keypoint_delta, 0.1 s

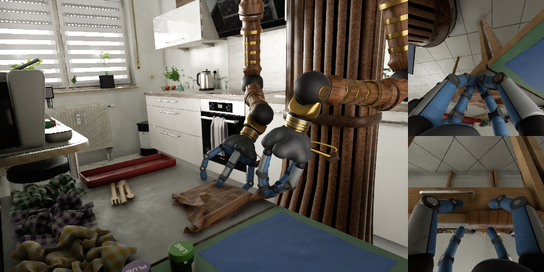R 31 348 837, -57 71 -42, 2 -49 -87, 88, tips 0 -54 178, 54 0 178, 0 53 179, -54 0 179. L 159 311 696, -33 94 11, 41 25 -88, 3, tips 0 11 177, 11 -2 177, 0 -11 177, -12 3 178. Base. Camera 1100, -1 22 98, 100 5 0

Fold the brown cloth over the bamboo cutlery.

R500498501501503504501499496t500500500i500500500m500500500r501500500 L500500500498499504502501496t500492496i486502491m500515491r516498490 B500500500
